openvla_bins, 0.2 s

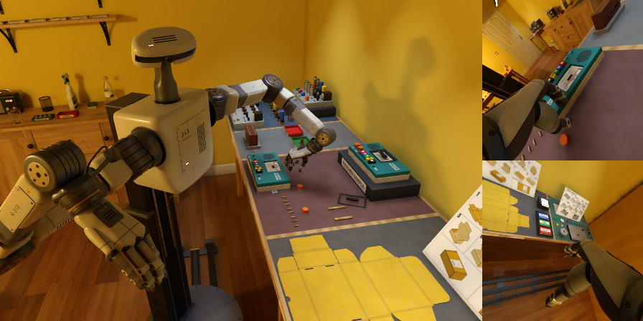R -195 191 646, 5 88 48, 90 17 -41, 96, tips 15 -12 123, 21 106 124, 4 106 125, -13 107 122, -28 104 102. L 247 36 1614, -7 85 52, 94 24 -26, 27, tips 15 -25 125, 24 -68 125, 6 -67 125, -10 -40 66, -22 -39 59. Base. Camera 891, -5 -88 -48

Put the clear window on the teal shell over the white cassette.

128 128 128 128 128 128 255 128 128 128 128 128 128 128 128 128 128 128 128 128 128 128 160 142 108 124 82 96 62 128 129 128 128 128 128 128 127 128 128 128 128 128 128 128 128 128 128
